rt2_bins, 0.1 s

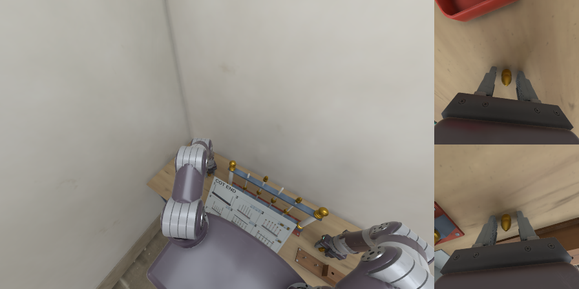R 391 -362 15, 0 0 -100, -20 -98 0, 44. L 435 386 16, 0 0 -100, 82 -57 0, 44. Base. Camera 9 43 969, 55 36 -76, 55 -84 0

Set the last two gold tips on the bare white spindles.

0 128 128 128 128 128 128 245 128 128 128 128 128 128 245 128 128 128
